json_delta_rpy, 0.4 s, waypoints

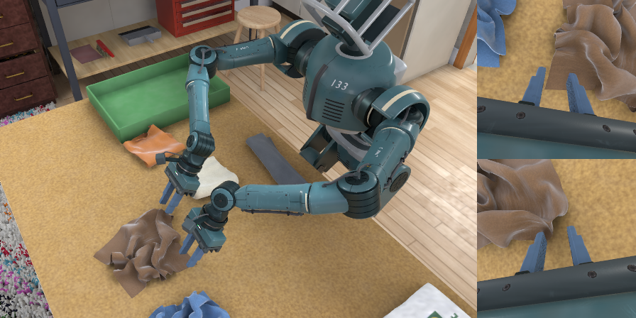R 617 -29 31, 58 3 -81, -1 -100 -5, 32. L 643 162 38, 52 -5 -85, 0 -100 6, 32. Base. Camera 871 787 999, -37 -62 -69, -86 51 1

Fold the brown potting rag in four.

{"right": {"position": {"x": -7.0, "y": -5.0, "z": 18.7}}, "left": {"position": {"x": -0.1, "y": 0.3, "z": 0.2}}, "base": {"forward": 0.0, "left": 0.1, "turn_left": 0.0}}
